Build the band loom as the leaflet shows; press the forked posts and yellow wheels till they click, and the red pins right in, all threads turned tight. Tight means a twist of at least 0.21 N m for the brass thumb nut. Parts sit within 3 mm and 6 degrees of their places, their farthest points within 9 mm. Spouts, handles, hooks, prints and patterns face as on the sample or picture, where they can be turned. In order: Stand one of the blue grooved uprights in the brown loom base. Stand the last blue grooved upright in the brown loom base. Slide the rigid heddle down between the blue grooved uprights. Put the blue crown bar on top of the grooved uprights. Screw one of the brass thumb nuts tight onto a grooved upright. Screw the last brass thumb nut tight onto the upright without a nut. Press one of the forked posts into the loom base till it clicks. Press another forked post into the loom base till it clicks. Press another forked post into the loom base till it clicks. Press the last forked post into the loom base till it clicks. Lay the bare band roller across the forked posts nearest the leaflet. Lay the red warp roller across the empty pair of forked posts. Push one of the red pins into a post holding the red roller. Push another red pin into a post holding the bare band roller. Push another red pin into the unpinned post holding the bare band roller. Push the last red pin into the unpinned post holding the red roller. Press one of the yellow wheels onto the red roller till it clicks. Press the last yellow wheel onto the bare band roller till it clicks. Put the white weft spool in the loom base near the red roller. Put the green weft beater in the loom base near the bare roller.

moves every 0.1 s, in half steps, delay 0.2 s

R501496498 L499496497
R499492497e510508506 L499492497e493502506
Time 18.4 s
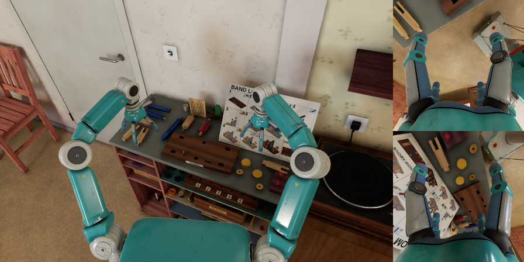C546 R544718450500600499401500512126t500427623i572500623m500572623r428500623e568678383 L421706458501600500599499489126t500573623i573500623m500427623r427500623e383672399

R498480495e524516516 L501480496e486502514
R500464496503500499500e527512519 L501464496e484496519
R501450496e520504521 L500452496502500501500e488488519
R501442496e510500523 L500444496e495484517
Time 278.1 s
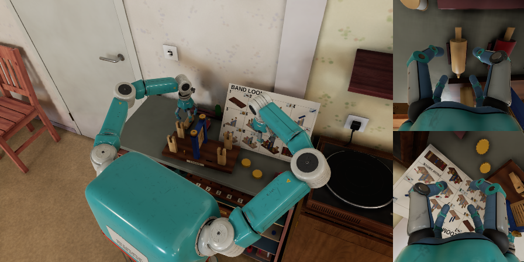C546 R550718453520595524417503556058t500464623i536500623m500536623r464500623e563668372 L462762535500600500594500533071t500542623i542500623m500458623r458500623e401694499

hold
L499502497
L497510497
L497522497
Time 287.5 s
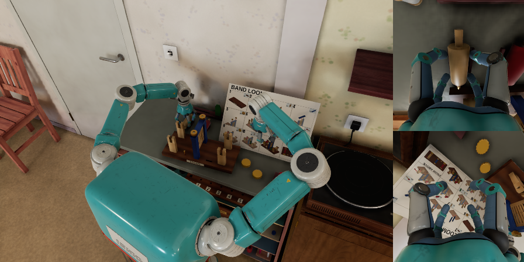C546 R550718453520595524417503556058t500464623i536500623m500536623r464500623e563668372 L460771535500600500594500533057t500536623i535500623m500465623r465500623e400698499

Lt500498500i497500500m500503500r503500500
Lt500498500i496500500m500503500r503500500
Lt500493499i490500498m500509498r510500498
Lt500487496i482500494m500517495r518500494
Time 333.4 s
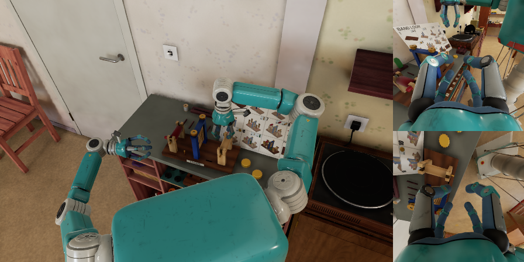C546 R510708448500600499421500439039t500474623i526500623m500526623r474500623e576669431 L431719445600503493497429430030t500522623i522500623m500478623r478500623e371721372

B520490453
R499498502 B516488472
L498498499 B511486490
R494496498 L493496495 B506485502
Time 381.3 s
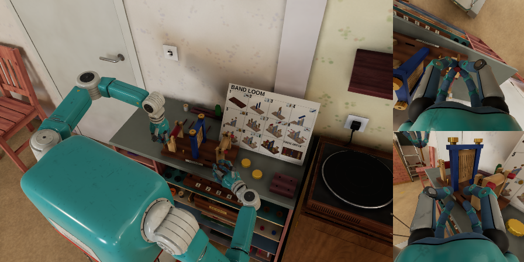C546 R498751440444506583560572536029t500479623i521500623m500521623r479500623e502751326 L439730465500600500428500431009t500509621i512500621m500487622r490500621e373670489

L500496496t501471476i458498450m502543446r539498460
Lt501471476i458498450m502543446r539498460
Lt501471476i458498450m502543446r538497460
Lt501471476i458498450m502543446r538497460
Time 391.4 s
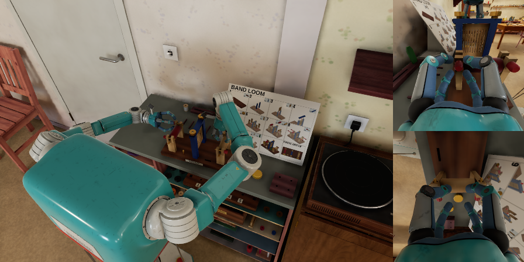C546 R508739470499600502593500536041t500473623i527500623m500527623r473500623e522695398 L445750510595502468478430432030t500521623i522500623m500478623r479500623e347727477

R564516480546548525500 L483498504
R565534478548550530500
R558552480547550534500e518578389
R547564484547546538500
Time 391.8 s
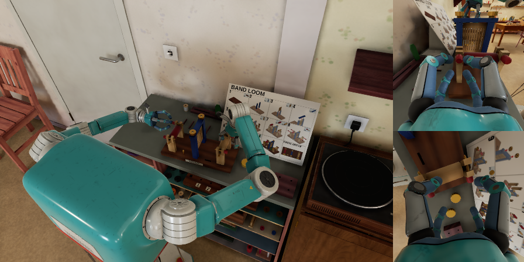C546 R520739467492594532600507506080t500453623i546500623m500546623r454500623e533705380 L440750511595502468479430432030t500521623i522500623m500478623r479500623e344726477

R532570489545540539500
R522568489540536540500
R514558493532528534500
R509544495525520525500
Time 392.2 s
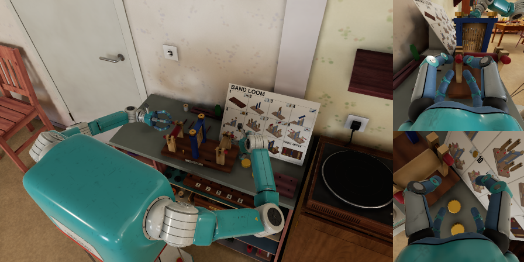C546 R530752465485574566591537479082t500452623i548500623m500547623r453500623e533723358 L440750511595502468479430432030t500521623i522500623m500478623r479500623e344727477

R503524499514510514500
hold
hold
hold
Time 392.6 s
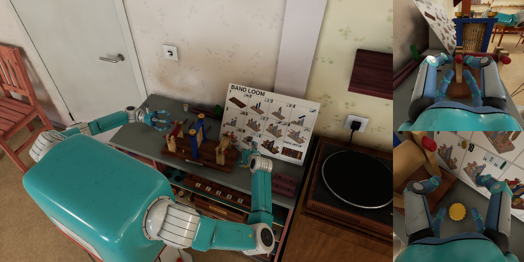C546 R532762464484557580577558474082t500452623i548500623m500547623r453500623e526734350 L440750511595502468479430432030t500521623i522500623m500478623r479500623e344727477

hold
hold
R498496499 L497496497
L498494495
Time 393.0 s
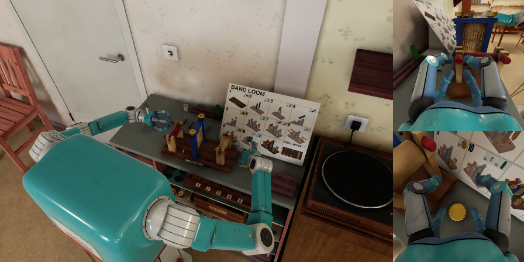C546 R532762464483557580577558474082t500452623i548500623m500547623r453500623e526734350 L440750511595502468479430432030t500521623i522500623m500478623r479500623e344727477

R498496499
hold
hold
R497502497
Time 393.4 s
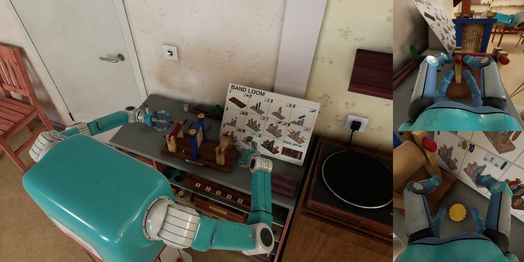C546 R532762464483557580577558474082t500452623i548500623m500547623r453500623e526734350 L439750511595502468479430432030t500521623i522500623m500478623r479500623e343727477

R498508495
R499518493497498501500
R498524495
R499524497
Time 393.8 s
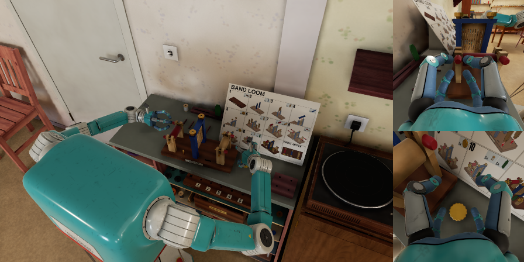C546 R532763464483557580577558474082t500452623i548500623m500547623r453500623e526734350 L439750511595502468479430432030t500521623i522500623m500478623r479500623e343727477

R499518497
R499510497
hold
hold
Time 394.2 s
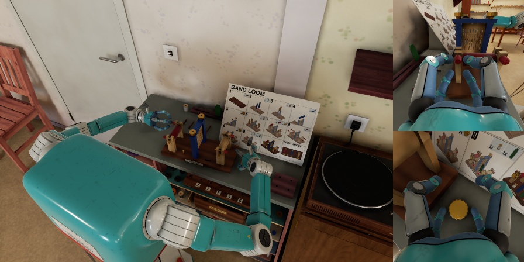C546 R532768463482558579577558474082t500452623i548500623m500547623r453500623e524736350 L439750511595502468479430432030t500521623i522500623m500478623r479500623e343727477

hold
R498500499t500508500i492500500m500492500r509500500
R498504499t500512500i488500500m500488500r512500500
Rt500512500i488500500m500488500r512500500
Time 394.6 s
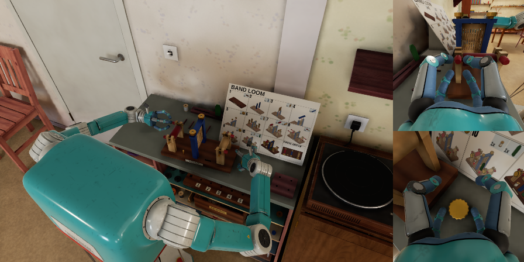C546 R531769463482558579577558474082t500452623i548500623m500547623r453500623e524736350 L439750511595502468479430432030t500521623i522500623m500478623r479500623e343727477

Rt500505500i495500500m500495500r504500500
Rt500510497i486500496m500485496r515500496
Rt500522491i468500486m500466486r534500486
Rt500534482i454500471m500452470r548500470
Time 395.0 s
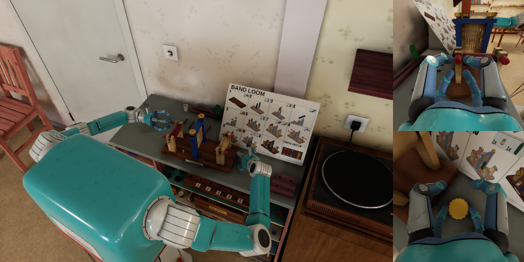C546 R531770463482558579577558475061t500464624i537500623m500538623r462500623e524736350 L439750511595502468479430432030t500521623i522500623m500478623r479500623e343727477

Rt500528483i462500473m500451467r549500467
Rt500484508i522500511m500496501r503500501
R501496498t500478511i531500518r503500501 L498496499501500503500t500499500m500501500
R501486498t500477511m500494501r504500501 L499486497505500515500t500495498i494500498m500507498r505500498
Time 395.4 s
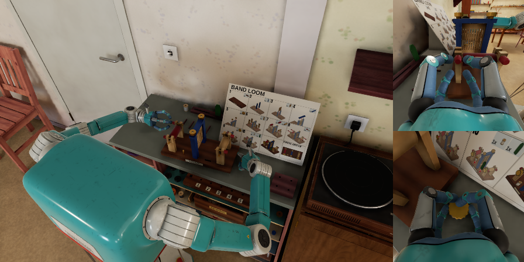C546 R531770463482558579577558474030t500492611i498500603m500535622r466500622e524736350 L439750511595502468479430432030t500521623i522500623m500478623r479500623e343727477

R500472496501498498500i518500506m500492500r507500500 L500476496510500528500t500499500i498500500m500501500r501500501
R495464485500494494500m500491499r508500500 L501464492515502543500r500500501
R490464470501490487500m500490499r509500499 L504458489520502553500m500498501
R484470448503482475500m500489498r511500498 L509456484525502562500
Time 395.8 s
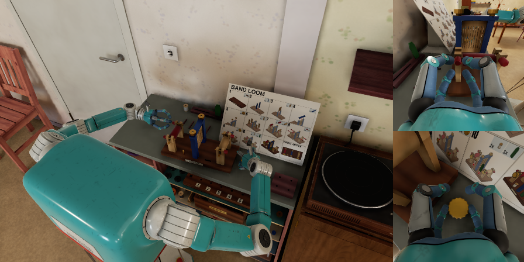C546 R532767463482558579578558475054t500469623i527500621m500537624r463500624e525735350 L440747511594514468486430430023t500518622i519500622m500482622r481500622e339722480

R470476430505474465500m500489498r512500498 L510458476525502566500
R451484418506468457500m500488497e514484417 L512462470525500568500
R434492418507462451500r513500497 L516472465525500568500
R416494430508458447500m500487496r514500496 L519486462526500569500
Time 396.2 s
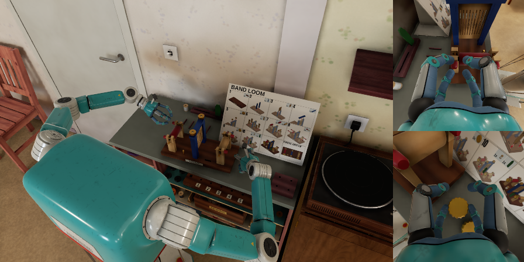C546 R529762455482559579587547484054t500468623i531500623m500536624r463500625e528733339 L441741508580552471510441420027t500520623i520500623m500480623r480500623e337696490

R403494446508458447500m500486496r515500496 L522496461526500569500
R393492466506458448500i501500500r516500496 L520504465524500563500
R386492483506458448500m500485496r517500495 L519510469522500558500
R383492501507458451500m500484496 L515512474518500548500
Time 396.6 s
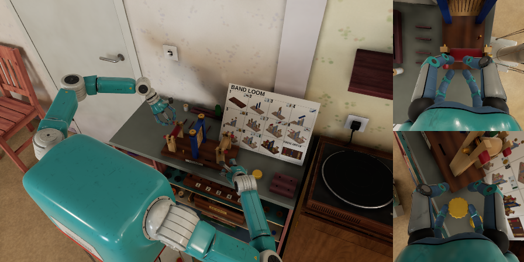C546 R511760437483562577598506517054t500468623i531500623m500536624r464500624e528731325 L445737500538591486535472411027t500520623i520500623m500480623r480500623e355674494

R383492512507458451500m500483495r518500495 L511510478514502536500
R385490525507456451500r519500494 L504504489507500520500
R387490535507456451500m500482495e484516605 L501500496502500505500
R392492545507456451500m500481494r520500494e480506619 Le503494499
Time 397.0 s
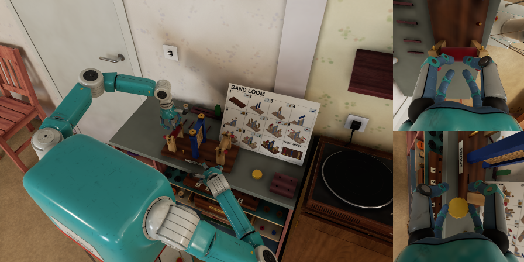C546 R486759436483565574583469546054t500468623i532500623m500536624r464500624e525736332 L448740495503600499540498409027t500520623i520500623m500480623r480500623e377668490

R395492553505456450500r520500494e471498626
R399492559507456451500m500480494r521500493e464484632
R401492564506454453500m500479493r522500493
R411492566505456455500m500478493
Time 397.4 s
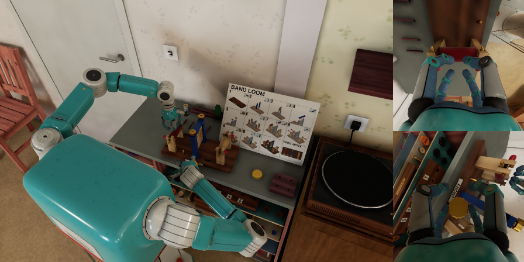C546 R462757446483568572546441566054t500468623i532500623m500536624r464500624e520738357 L448740495500600500541500409027t500520623i520500623m500480623r480500623e379667489

R421492563506460459500r523500492
R435494554504468467500m500477493
R453494542503476475500r524500492
R477496521501486487500m500476492r525500492
